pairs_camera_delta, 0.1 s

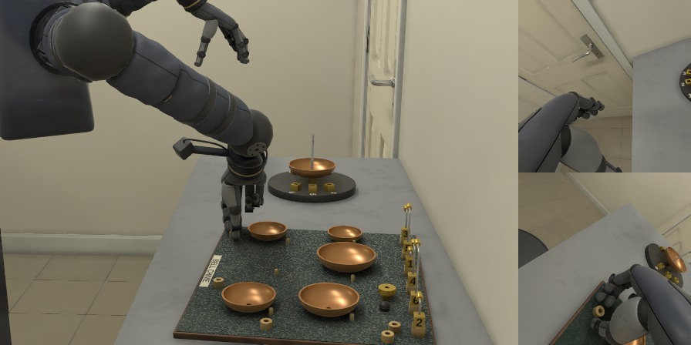R -43 98 1299, 0 96 28, -12 -28 95, 24, tips 15 27 125, 24 66 126, 6 66 125, -10 40 67, -21 39 60. L -86 -260 1723, 0 96 28, -88 13 -45, 96, tips 15 12 123, 21 -106 124, 4 -106 125, -13 -107 122, -28 -104 102. Base. Camera 491, 0 -96 -29

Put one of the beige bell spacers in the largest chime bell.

R: position x=+0 y=+0 z=+0 grip=-2 thumb thumb_x=+0 thumb_y=+2 thumb_z=+0 index index_x=+0 index_y=-3 index_z=+0 middle middle_x=+0 middle_y=-2 middle_z=+0 ring ring_x=+0 ring_y=+0 ring_z=+0 little little_x=+0 little_y=+0 little_z=+0 | L: position x=+0 y=+0 z=+0
